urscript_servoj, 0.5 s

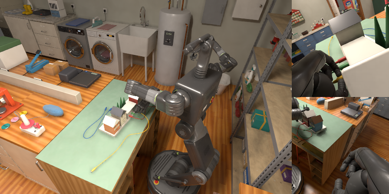R joints 133 106 -109 79 -62 101 143, 253 -565 1132, -20 35 -92, 87 50 0, 8, tips 18 30 106, 18 64 108, 6 43 74, -10 40 66, -22 39 60. L joints 82 -3 -125 86 -98 115 18, 374 112 901, 22 38 -90, 19 -92 -35, 0, tips 19 -36 106, 19 -56 108, 7 -45 63, -10 -44 56, -22 -42 51. Torso joints 383. Base. Camera -292 849 1865, 48 -61 -63, -78 -63 2
servoj([2.3192, 1.8530, -1.9048, 1.3820, -1.0798, 1.7642, 2.4899]) # right
rq_move(233) # right
set_thumb([0.018, 0.030, 0.106]) # right
set_index([0.018, 0.064, 0.108]) # right
set_middle([0.006, 0.043, 0.074]) # right
set_ring([-0.010, 0.040, 0.066]) # right
set_little([-0.022, 0.039, 0.060]) # right
servoj([1.4353, -0.0447, -2.1733, 1.5093, -1.7022, 2.0069, 0.3142]) # left
rq_move(255) # left
set_thumb([0.019, -0.036, 0.106]) # left
set_index([0.019, -0.056, 0.108]) # left
set_middle([0.007, -0.045, 0.063]) # left
set_ring([-0.010, -0.044, 0.056]) # left
set_little([-0.022, -0.042, 0.051]) # left
set_torso([0.383])
set_base([0.000, 0.000, 0.0000])

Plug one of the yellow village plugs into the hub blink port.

servoj([2.3191, 1.8533, -1.9050, 1.3829, -1.0799, 1.7637, 2.4905]) # right
rq_move(232) # right
set_thumb([0.017, 0.030, 0.106]) # right
set_index([0.017, 0.064, 0.108]) # right
set_ring([-0.010, 0.040, 0.065]) # right
set_little([-0.021, 0.039, 0.060]) # right
servoj([1.4358, -0.0483, -2.1780, 1.5403, -1.6997, 2.0064, 0.3347]) # left
rq_move(254) # left
set_thumb([0.019, -0.044, 0.102]) # left
set_index([0.021, -0.045, 0.101]) # left
set_middle([0.007, -0.046, 0.062]) # left
set_ring([-0.010, -0.043, 0.055]) # left
set_base([0.000, 0.000, -0.0004])
